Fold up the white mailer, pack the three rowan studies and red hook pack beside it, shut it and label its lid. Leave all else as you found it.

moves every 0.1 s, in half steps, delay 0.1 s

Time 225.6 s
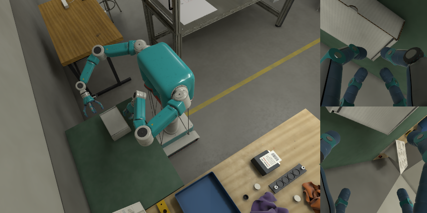C559 R348804431538557427532418453110t500438623i561500623m500562623r439500623e360752531 L413802415448583480583555514030t500522623i521500623m500479623r478500623e454749356

R504466552496516526500 L483460453449542492500
R508468551497522528500 L483460453447542491500
R510470552497526528500 L485460453447542491500
R510470550498526526500 L485460453449542490500
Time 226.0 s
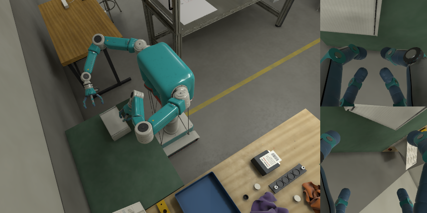C559 R348798442514560421541424449110t500438623i561500623m500562623r439500623e363739548 L409794404445576466583545466030t500522623i521500623m500479623r478500623e457736355

R513470547500526525500 L484462455451542490500e524448496
R514468543501526523500 L486464455452540492500e526454496
R514460536500526518500 L488464458454538493500e529460493
R511456531501528513500e551386469 L486464457455538491500e533464490
